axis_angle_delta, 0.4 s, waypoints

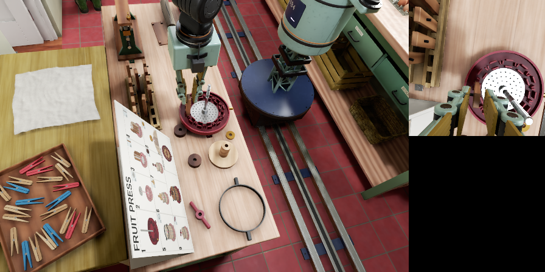R 736 438 145, 0 0 -100, -100 -1 0, 25. Camera 889 944 816, -21 -45 -87, -96 25 11

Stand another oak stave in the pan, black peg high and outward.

position: 1.7 -1.5 3.0
